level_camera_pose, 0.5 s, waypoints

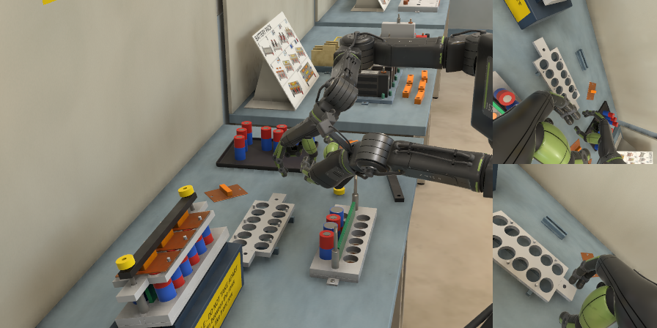R 94 706 1543, 0 100 1, -98 0 19, 43, tips 15 18 124, 24 76 125, 7 76 125, -10 40 66, -21 39 59. L 131 578 1358, -6 0 100, 61 -79 3, 45, tips 15 -17 124, 24 -77 125, 6 -77 126, -10 -40 66, -22 -39 59. Base. Camera 822, -2 40 91, 100 4 0
R524676636500600501402500519043t500500500i500500500m500500500r500500500l500500500 L533645590494500600561421503045t500500500i500500500m500500500r500500500l500500500 B500500500

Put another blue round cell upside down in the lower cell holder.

R509676671500600501402499520043l499500500 L536644602494500600561421503046l500499500 B501500500
